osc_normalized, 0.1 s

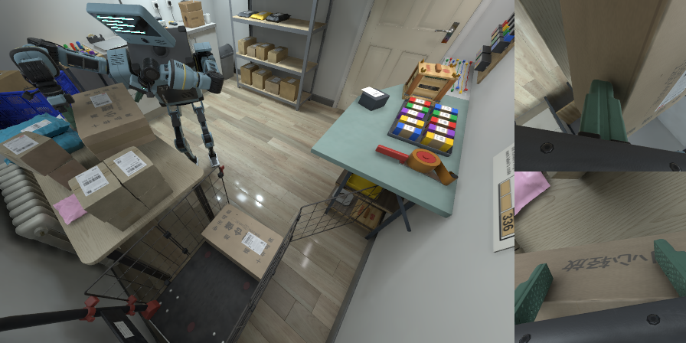R 543 -418 1002, 19 0 -98, -92 -36 -18, 104. L 430 -159 1007, -24 -67 -71, 14 -74 65, 0. Base. Camera 1478 191 1490, -61 17 -77, 29 96 -2

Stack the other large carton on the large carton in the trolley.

[-0.035, -0.028, 0.104, -0.001, 0.001, -0.055, -0.89, 0.013, -0.011, 0.101, 0.012, -0.021, -0.041, 1.00, 0.000, 0.000, 0.000]
